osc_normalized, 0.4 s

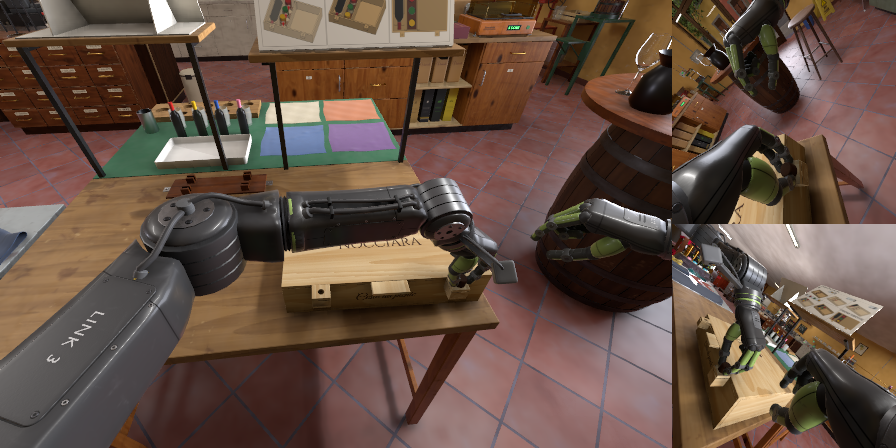R 419 -414 176, 39 41 -83, 58 59 56, 14, tips 15 26 124, 15 67 126, 6 43 74, -10 40 66, -21 39 60. L 414 -276 108, 3 2 -100, -36 93 1, 11, tips 15 -33 124, 24 -61 125, 4 -58 125, -10 -43 56, -22 -42 51. Base. Head -6 42. Camera 105 -13 546, 74 -7 -67, -10 -99 0

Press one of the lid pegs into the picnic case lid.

[0.000, 0.000, 0.000, 0.000, 0.000, 0.000, 0.70, 0.000, 0.000, 0.000, 0.000, 0.000, 0.000, 0.000, 0.000, 0.000, 0.000, 0.000, 0.000, 0.000, 0.000, 0.000, -0.001, 0.000, -0.008, 0.000, 0.000, 0.000, 0.61, -0.019, 0.210, 0.077, 0.019, -0.123, 0.038, -0.011, -0.109, 0.043, 0.000, 0.000, 0.000, 0.000, 0.000, 0.000, 0.000, 0.000, 0.000, 0.000, 0.000]
